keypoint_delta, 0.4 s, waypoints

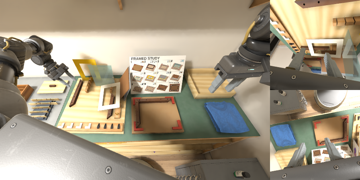R 296 301 243, 0 100 0, -100 0 -8, 50. L -427 564 504, 53 82 -19, 36 -1 93, 50. Base. Head 20 52. Camera 763, 0 79 62, 100 0 0

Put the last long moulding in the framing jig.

R500500499501500500501501501 L529492500451529464392528507 B500500499 E500500
